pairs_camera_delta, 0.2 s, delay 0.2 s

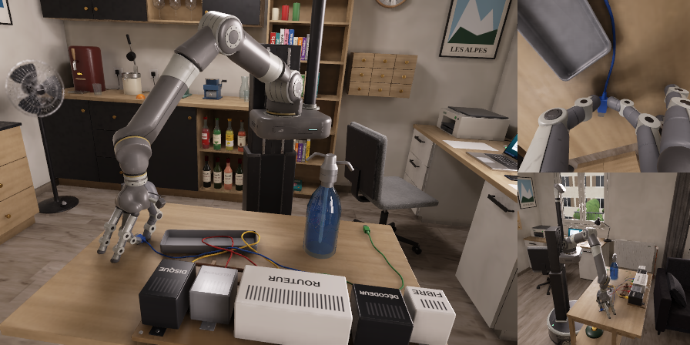R -345 186 957, -5 92 39, -56 30 -78, 9, tips 0 -18 174, 30 108 170, 0 15 176, -30 108 170. Base. Camera 1354, 4 -93 -36

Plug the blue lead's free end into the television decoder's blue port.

position x=+6 y=-24 z=-10 rotation rx=-0.7 ry=-0.8 rz=+0.5 grip=-9 thumb thumb_x=+0 thumb_y=+37 thumb_z=-23 index index_x=+0 index_y=-9 index_z=+5 middle middle_x=+0 middle_y=-53 middle_z=-40 ring ring_x=+0 ring_y=-9 ring_z=+5 | base forward=+0 left=+0 turn_left=+0.0
